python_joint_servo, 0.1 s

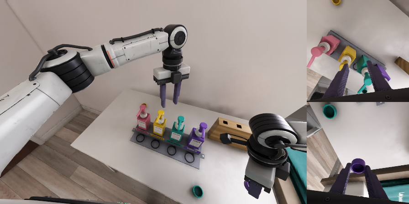R joints 96 66 -111 139 -92 101 23, 227 -329 144, -26 -33 -91, 77 -64 1, 38. L joints 94 2 -82 64 97 -99 -91, 489 -34 252, -10 -5 -99, 44 -90 0, 50. Torso joints 396. Base. Camera 151 8 587, 71 7 -71, 10 -100 0
right.servo_j([1.669, 1.159, -1.945, 2.421, -1.602, 1.759, 0.393])
right.gripper.move(0.038)
left.servo_j([1.637, 0.039, -1.436, 1.122, 1.685, -1.723, -1.583])
left.gripper.move(0.050)
torso.move(0.396)
base.move(0.000, 0.000, 0.000)

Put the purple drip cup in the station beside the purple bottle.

right.servo_j([1.691, 0.912, -1.937, 2.456, -1.618, 1.763, 0.284])
right.gripper.move(0.035)
left.servo_j([1.625, 0.115, -1.441, 1.071, 1.713, -1.674, -1.345])
left.gripper.move(0.052)
base.move(0.000, 0.000, -0.001)
